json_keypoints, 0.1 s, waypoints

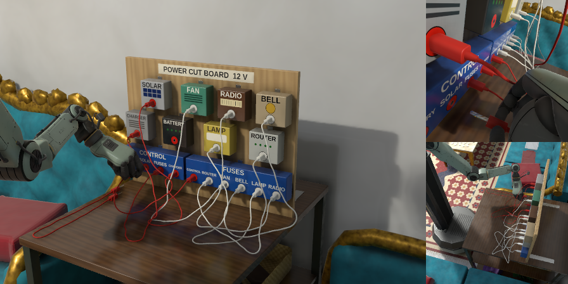R 713 97 75, 34 -2 -94, 5 -100 4, 1, tips 22 42 127, 24 70 130, 8 54 76, -14 52 67. Base. Camera -471 -949 694, 81 50 -31, 52 -85 -1
{"arm": {"points": [672.0, 99.3, 187.4, 712.3, 107.0, 74.2, 713.3, 86.5, 75.0], "thumb": [21.9, 42.4, 127.4], "index": [24.4, 69.8, 130.2], "middle": [8.4, 54.3, 75.9], "ring": [-13.6, 51.9, 67.1]}, "base": [0.0, 0.0, 0.000]}

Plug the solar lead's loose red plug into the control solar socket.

{"arm": {"points": [691.2, 99.6, 187.3, 731.4, 107.3, 74.1, 732.5, 86.9, 74.9], "thumb": [25.2, 62.1, 117.2], "index": [28.3, 50.9, 118.6], "middle": [8.4, 53.5, 76.4], "ring": [-13.5, 51.9, 67.0]}}
